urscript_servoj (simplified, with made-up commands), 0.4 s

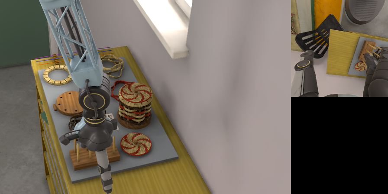R joints 50 46 8 119 -21 16 -114, 463 -378 261, 0 0 -100, 0 100 0, 152, tips 0 -93 176, 30 123 159, 0 90 178, -30 123 159. Torso joints 855. Base. Camera 119 -1235 1315, 38 66 -65, 89 -45 7
servoj([0.8725, 0.8096, 0.1410, 2.0710, -0.3708, 0.2844, -1.9887])
rq_move(0)
set_thumb([0.000, -0.093, 0.176])
set_index([0.030, 0.123, 0.159])
set_middle([0.000, 0.090, 0.178])
set_ring([-0.030, 0.123, 0.159])
set_torso([0.855])
set_base([0.000, 0.000, 0.0000])

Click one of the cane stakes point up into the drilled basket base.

servoj([0.8586, 0.8090, 0.1392, 2.0795, -0.3771, 0.2767, -1.9865])
rq_move(4)
set_thumb([0.000, -0.087, 0.176])
set_index([0.030, 0.124, 0.157])
set_middle([0.000, 0.084, 0.178])
set_ring([-0.030, 0.124, 0.157])
set_base([0.000, 0.000, -0.0001])
